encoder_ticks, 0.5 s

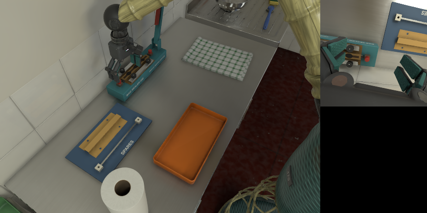R joints 143 16 10 87 -19 -60 35, 819 -285 175, -2 4 -100, 43 90 3, 112. Torso joints 606. Base. Camera 520 365 832, 15 -60 -78, -97 -23 -1
3678,2232,2165,3042,1829,1367,2442,112,606,0,0,2048

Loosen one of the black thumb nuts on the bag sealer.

3671,2239,2082,3038,1839,1402,2396,112,606,0,0,2048
